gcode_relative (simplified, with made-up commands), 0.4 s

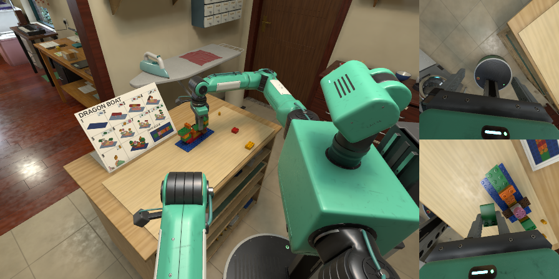R 472 -441 150, -1 1 -100, 48 -88 -1, 31. L 412 176 253, 0 0 -100, 10 -99 0, 110. Base. Camera 354 414 792, 6 -76 -65, -99 -10 3

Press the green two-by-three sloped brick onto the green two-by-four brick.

T1 G91 G1 X67.3 Y6.2 Z15.5 A-0.1 B0.0 C23.1 S20.5
T2 G91 G1 X0.1 Y0.4 Z-0.1
